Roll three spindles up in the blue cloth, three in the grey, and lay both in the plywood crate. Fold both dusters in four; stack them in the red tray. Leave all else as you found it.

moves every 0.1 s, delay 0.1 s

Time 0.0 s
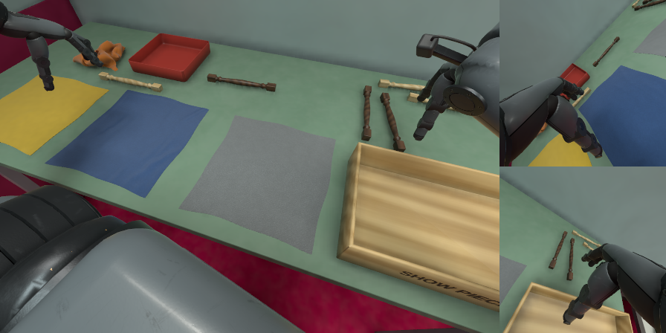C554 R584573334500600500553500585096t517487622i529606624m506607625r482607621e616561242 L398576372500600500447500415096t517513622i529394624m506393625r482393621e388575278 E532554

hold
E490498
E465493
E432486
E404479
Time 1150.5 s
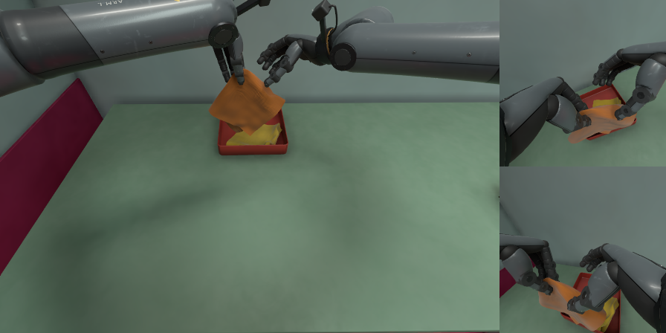C549 R511565383426567496492496600070t517503624i527589625m506590625r484590621e602523289 L494566378522598497513494401000t516466624i524449625m506450626r487452621e412530301 E500549

hold
hold
hold
hold
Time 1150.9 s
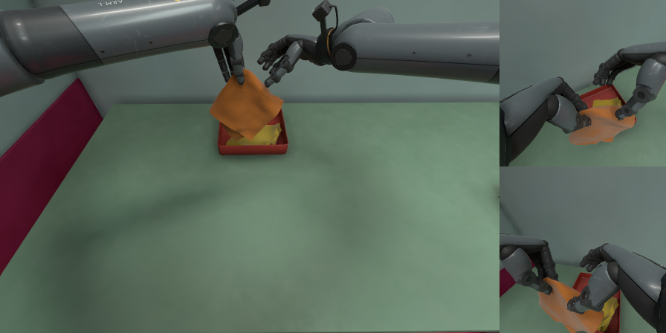C549 R511566383426567496492496600070t517503624i527589625m506590625r484590621e602523289 L494566378522598497513494401000t516466624i524449625m506450626r487452621e412530301 E500549

R501498499
R503496500
R507494500
R510492500
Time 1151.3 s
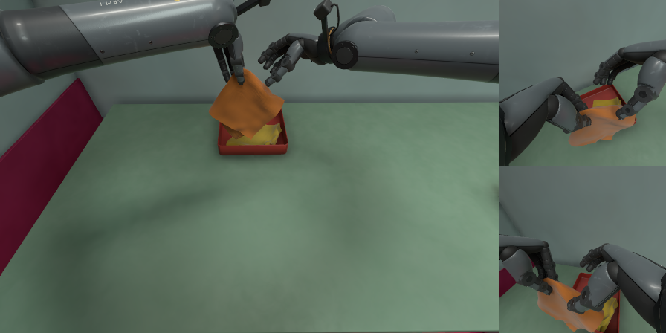C549 R511565383426567496492496600070t517503624i527589625m506590625r484590621e602523288 L494566378522598497513494401000t516466624i524449625m506450626r487452621e412530301 E500549

R512491500500499501500
R513494500
R513500499499498500500e505503496
R513505498498497500500
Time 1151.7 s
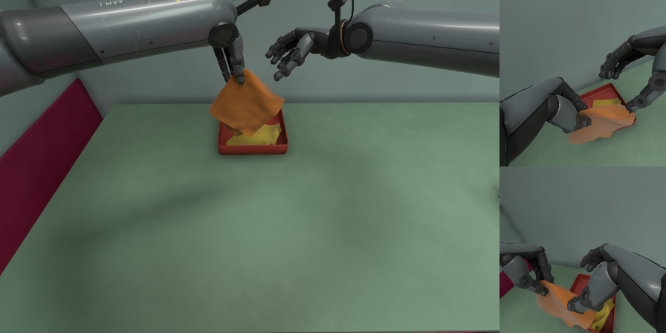C549 R516562384425566496491496599070t517503624i527589625m506590625r484590621e605524286 L494566378522598497513494401000t516466624i524449625m506450626r487452621e412530301 E500549

R513509499498497500500 L500500500
R513513498497497500500
R512514498497497501500
R512515498498496501500
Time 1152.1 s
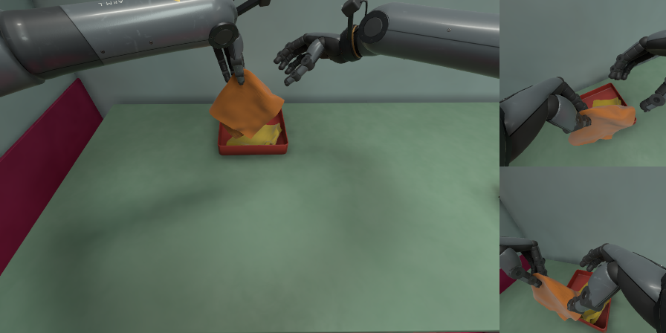C549 R522566383425566490487499599070t517503624i527589625m506590625r484590621e607528285 L494566378522598497513494401000t516466624i524449625m506450626r487452621e412530301 E500549

R512515498498496501500
R512514498497496500500
R511513498497497500500
R509511498498497500500
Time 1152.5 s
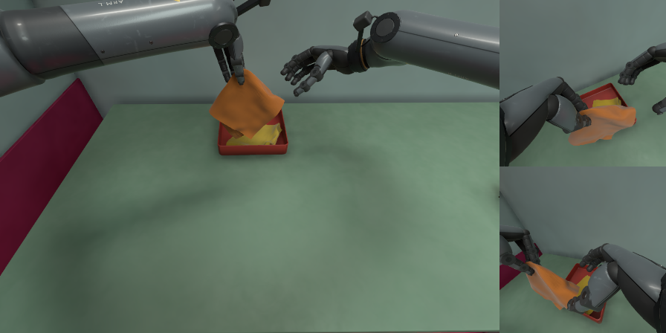C549 R528572382426565484481503598070t517503624i527589625m506590625r484590621e609534285 L494566378522598497513494401000t516466624i524449625m506450626r487452621e412530301 E500549

R507508499499498500500
R504504499
R502502499
hold
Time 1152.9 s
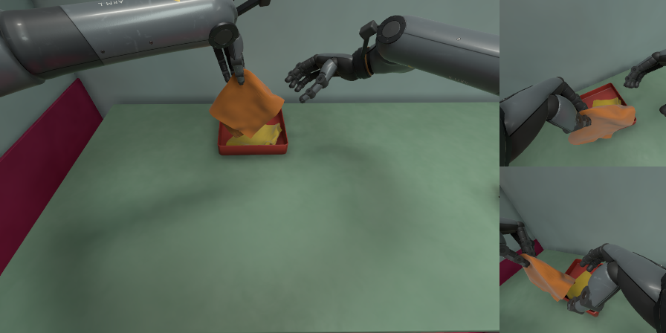C549 R531576381426564480478505597070t517503624i527589625m506590625r484590621e609536285 L494566378522598497513494401000t516466624i524449625m506450626r487452621e412530301 E500549

R500500500
hold
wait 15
R498500499
R495501498499500500500
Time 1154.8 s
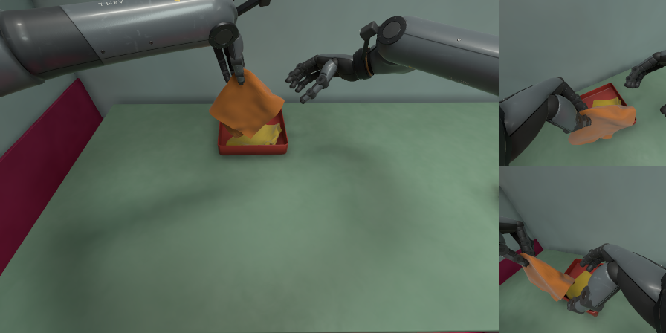C549 R531576381426564480478505597070t517503624i527589625m506590625r484590621e609536285 L494566378522598497513494401000t516466624i524449625m506450626r487452621e412530301 E500549

R491502496499501500500
R487503494500502500500
R484504494500502500500e498492500
R483505494499502500500
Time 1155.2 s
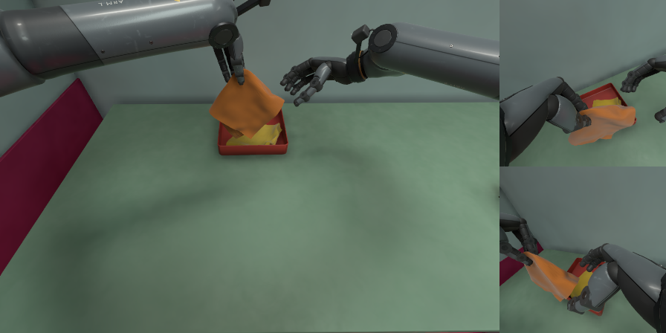C549 R526577379426564481480505598070t517503624i527589625m506590625r484590621e609535285 L494566378522598497513494401000t516466624i524449625m506450626r487452621e412530301 E500549

R484505495499502500500
R485506496
R486506498500502500500
R487507499
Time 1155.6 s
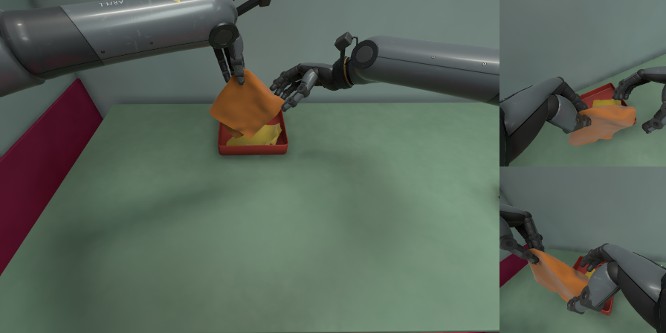C549 R519580377425564482482506598070t517503624i527589625m506590625r484590621e607533287 L494566378522598497513494401000t516466624i524449625m506450626r487452621e412530301 E500549

R488506498499501500500
R490506498499501500500
R493504500500501500500
R496502500
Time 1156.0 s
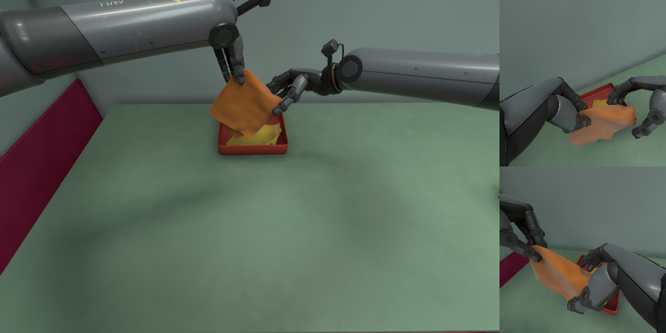C549 R515582377425564483484507598070t517503624i527589625m506590625r484590621e605532288 L494566378522598497513494401000t516466624i524449625m506450626r487452621e412530301 E500549

hold
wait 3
R499501500t500505500i499494500m500494500r501494500
R498502500t500511500i499488500m500489500r501488500
R497502499t500512500i499488500m500488500r501488500
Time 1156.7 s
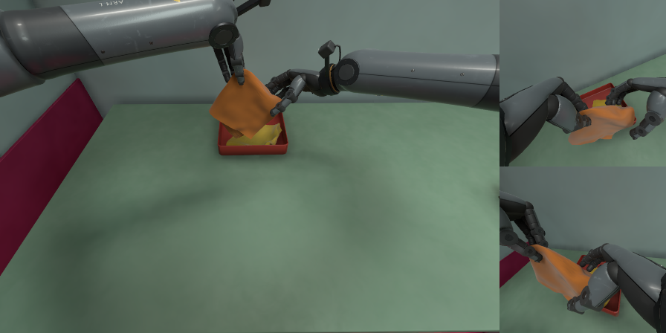C549 R514583377425564484485507599067t517504624i527588625m506589625r484589621e605531289 L494566378522598497513494401000t516466624i524449625m506450626r487452621e412530301 E500549

R497502499t500511500i499488500m500488500r501488500
Rt500510500i500495500m500493500r501494500
Rt500508500i500495500m500495500r500495500
Rt500502500i500497500m500496500r500496500
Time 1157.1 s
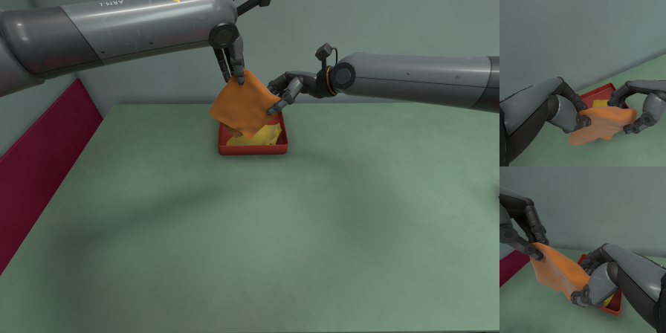C549 R513584377425564483485507599039t517518624i526573625m506574625r485574621e604531290 L494566378522598497513494401000t516466624i524449625m506450626r487452621e412530301 E500549

Ri500499500m500499500r500496500
Rt500506498i500496499m500497499r501493500
Rt501514497i499493498m500496499
Rt501516496i499491498m500495499
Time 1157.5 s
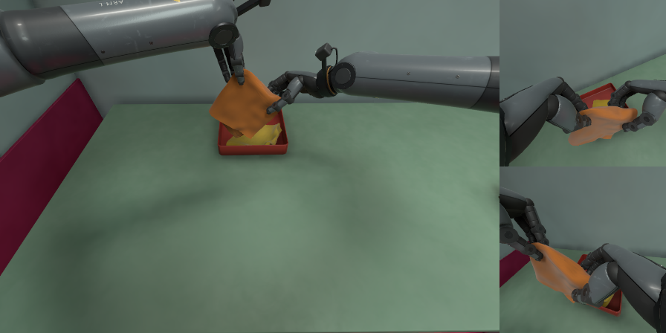C549 R513584377425564484485507599032t517522623i526571624m506571624r485569621e604531290 L494566378522598497513494401000t516466624i524449625m506450626r487452621e412530301 E500549

Rt501511498r500498500
Rt500503500i500497500m500497500r500497500
Rt500497502i500500501
Rt499495502i500501501r500497500
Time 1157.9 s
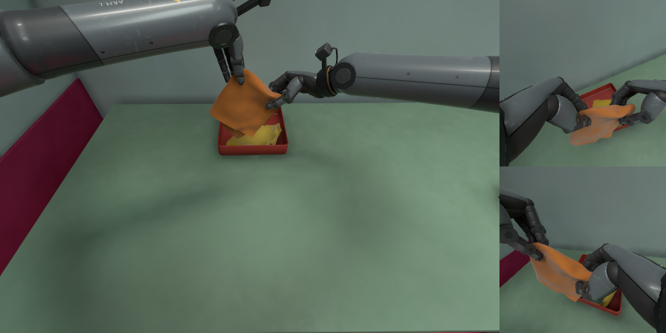C549 R513584377425564484485507599010t518537620i525562623m506566624r486564621e604531290 L494566378522598497513494401000t516466624i524449625m506450626r487452621e412530301 E500549

Rr500497500
Rt500497501r500497500
Rm500499501
Rt500498501i500501501
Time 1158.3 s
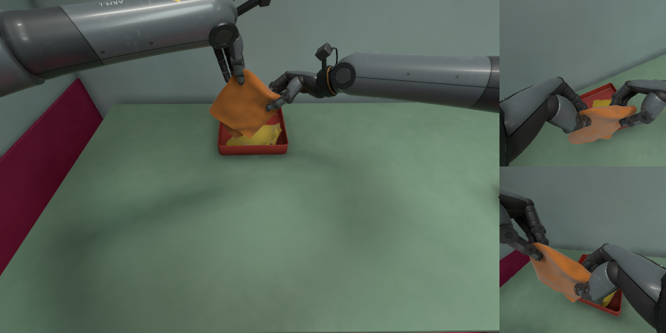C549 R513584377425564484485507599015t517532623i525563624m506565624r486560621e604531290 L494566378522598497513494401000t516466624i524449625m506450626r487452621e412530301 E500549

Rr500499500
Ri500500501r500499500
Ri500499500m500499500r500498500
Ri500498500
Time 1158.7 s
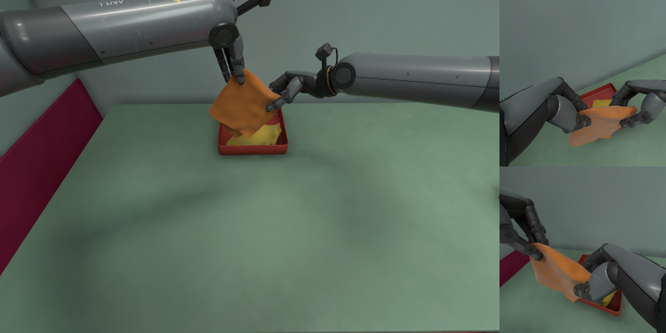C549 R513584377425564484485507599017t517530623i525564625m506564625r486559621e604531290 L494566378522598497513494401000t516466624i524449625m506450626r487452621e412530301 E500549

Rm500499500
Rm500499500r500499500
Rt500501500
hold
Rt500502500i500499500m500499500r500499500
Rt500507498i500496499m500497499
Rt501512497i499493498m500496499
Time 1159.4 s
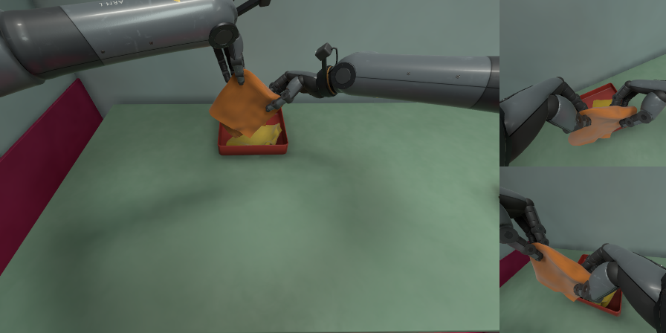C549 R513584377425564484485507599013t517532623i525561625m506562625r487557621e604531290 L494566378522598497513494401000t516466624i524449625m506450626r487452621e412530301 E500549

Rt501516495i499491497m500495498r500499500
hold
Ri500494498m500496499r500498500
hold
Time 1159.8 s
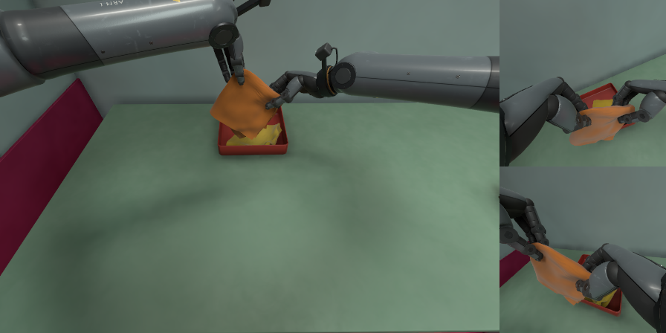C549 R513584377425564484485507599002t517540621i524557623m506559624r487556621e604531290 L494566378522598497513494401000t516466624i524449625m506450626r487452621e412530301 E500549

hold
Rt501510497i499493498m500496499
hold
Rt501511496r500499500
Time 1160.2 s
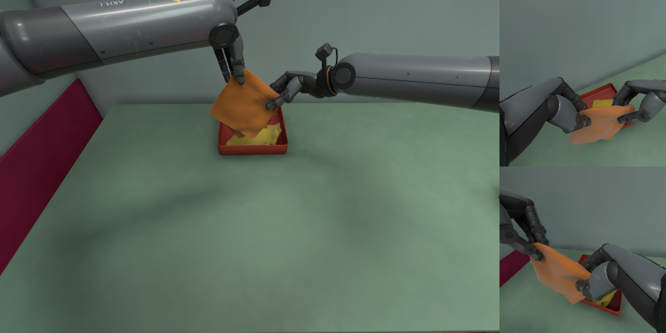C549 R513584377425564484485507599001t517540622i524557624m506558624r487554621e604531290 L494566378522598497513494401000t516466624i524449625m506450626r487452621e412530301 E500549

R500500500i499492497m500495498r500498500
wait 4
R500499500500500499500
R500498501500500498500 L499500501500500498500
R500497502501500496500 L498500502501500496500
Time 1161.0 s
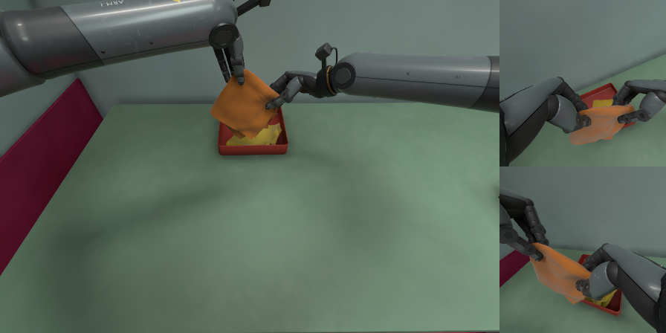C549 R513584377425564484485507599001t517540622i524557624m506558624r487552621e604531290 L494566378522598497513494401000t516466624i524449625m506450626r487452621e412530301 E500549

R500496503501501494500 L496501502502500494500
R500496503501501493500e492485502 L496501502502501493500
R500495504502500492500 L495501503501501492500
R500494504502500492500 L496501504502500492500
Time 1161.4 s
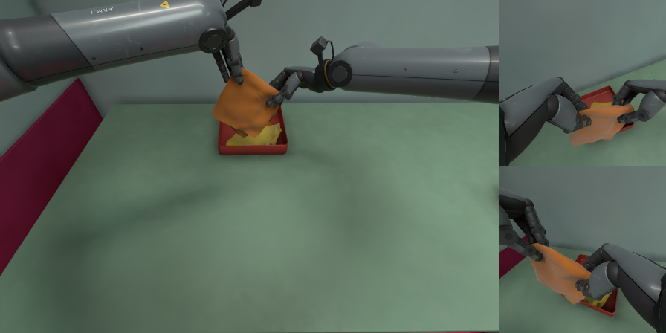C549 R513582378430570485486507599001t517540622i524557624m506558624r487552621e602527290 L493566379529596498512495401000t516466624i524449625m506450626r487452621e409532299 E500549

R500494504502500492500 L496502504502500492500
R500494504502500492500 L496501503502500492500
R500494504502500492500 L496502503502500492500
R500495504502500491500 L496502504502500491500
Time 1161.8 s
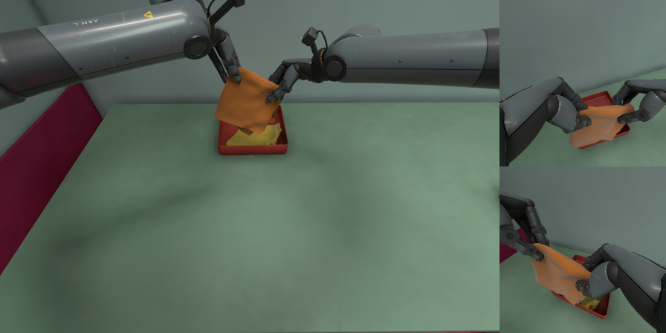C549 R513580380439578487487506599001t517540622i524557624m506558624r487552621e599522291 L492567381541591501511496401000t516466624i524449625m506450626r487452621e404536297 E500549

R500495505502501491500 L496502504502500491500
R500494505502501492500 L496502504502500492500
R500495504502500492500 L497502504502501492500e492504494
R500495504502500492500e490490502 L498502504502501492500
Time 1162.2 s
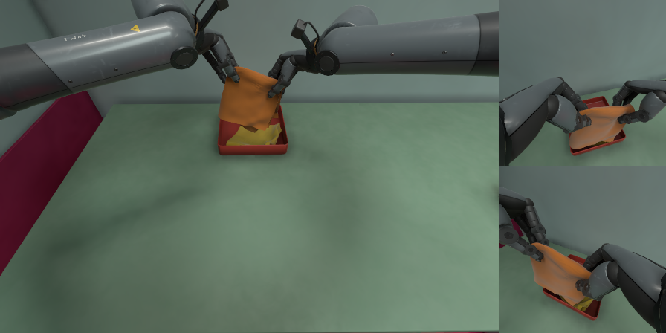C549 R514578382450586490488505599001t517540622i524557624m506558624r487552621e595518292 L490567383552585503510498401000t516466624i524449625m506450626r487452621e400539295 E500549

R500494504502500492500 L497503504502500492500
R500494504502500492500 L497503504502500491500
R500495504502501492500 L498503504502500491500
R499495504502501491500 L498503504502500492500
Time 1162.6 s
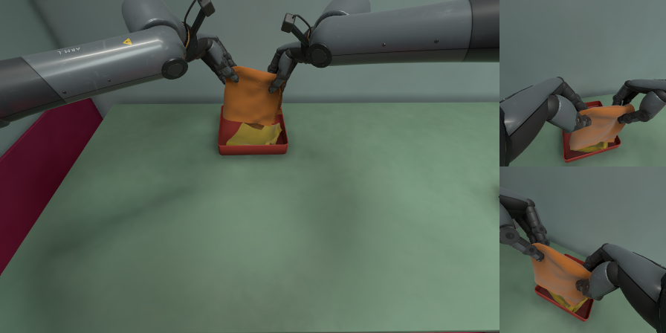C549 R514576384461592493489503599001t517540622i524557624m506558624r487552621e591515293 L490568384562578505509500400000t516466624i524449625m506450626r487452621e397542293 E500549

R499495504503500491500 L497503504502500492500
R500495504502500493500 L497502504502500492500
R500495503502500494500 L498502503501500494500
R500497502501500496500 L499502502501500496500
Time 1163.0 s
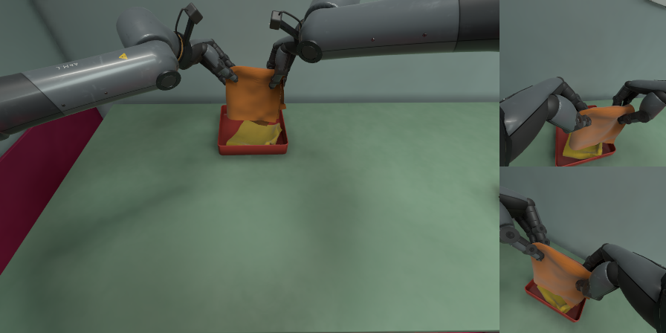C549 R515574386472596496490501599001t517540622i524557624m506558624r487552621e587512294 L489569386571570507509501400000t516466624i524449625m506450626r487452621e395546291 E500549

R500499501501500497500 L500501501501500497500
hold
hold
hold
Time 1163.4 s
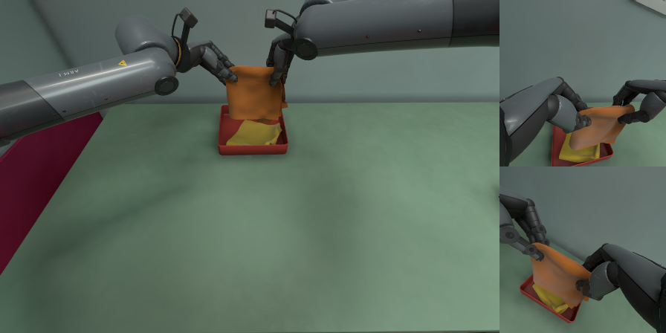C549 R515573387477597497490500599001t517540622i524557624m506558624r487552621e586511294 L489570387574566508509502400000t516466624i524449625m506450626r487452621e395547290 E500549

hold
hold
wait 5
R500501500 L500501500
R500503500500501500500 L500502501500501500500
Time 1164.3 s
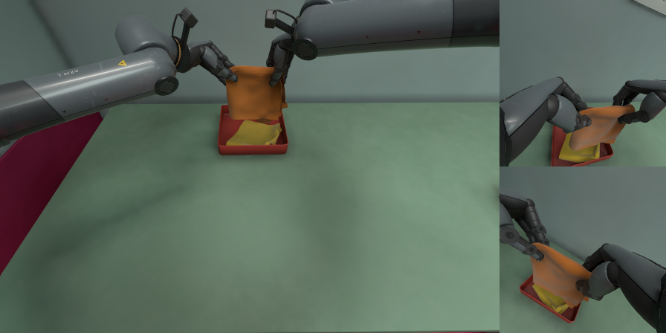C549 R515573387477597498490500599001t517540622i524557624m506558624r487552621e586511294 L489570387574566508509502400000t516466624i524449625m506450626r487452621e395547290 E500549

R500506501 L500505502
R500508502 L500507503
R500510503500501500500 L500510504500501500500
R500511503 L500511505
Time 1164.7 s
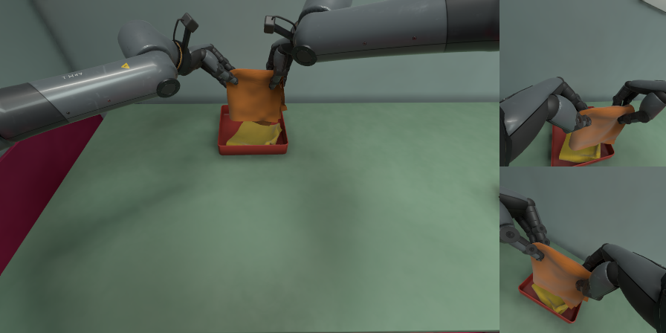C549 R514576388477597498491500600001t517540622i524557624m506558624r487552621e585512295 L489572388575566507507502400000t516466624i524449625m506450626r487452621e395548291 E500549

R500511503500501500500 L500512505500501500500
R500511503500502500500e496501503 L500512503
R500512501e496501503 L499512502500501500500
R500511500500501500500e498502502 L499511501
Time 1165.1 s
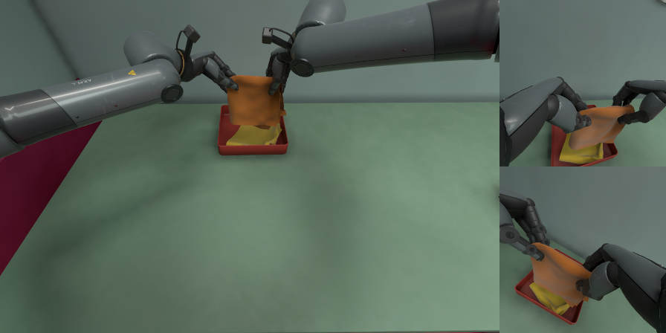C549 R514581389477597498493500600001t517540622i524557624m506558624r487552621e584514297 L489578390575566506506502400000t516466625i524449625m506450626r487452621e396551292 E500549

R500512498 L500511500500501500500
R500511497500501500500 L500511498500501500500
R500511495 L500511496500501500500
R500510494500501500500 L500510495
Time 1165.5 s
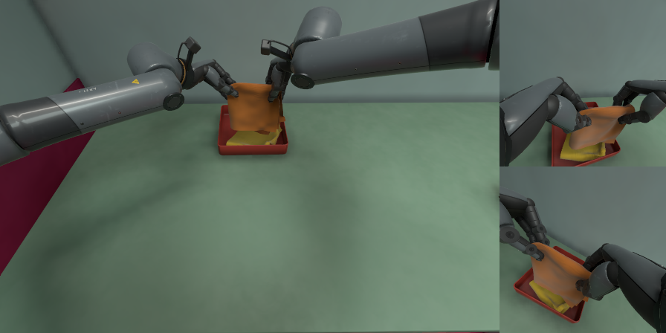C549 R514586388477597498495500600001t517540622i524557624m506558624r487552621e584515297 L489583389575566504504502400000t517466625i524449625m506450626r487452621e396553292 E500549

R500509492 L500508493
R501507491 L500506491500501500500
R501505489 L500505490
R501504489 L500504489
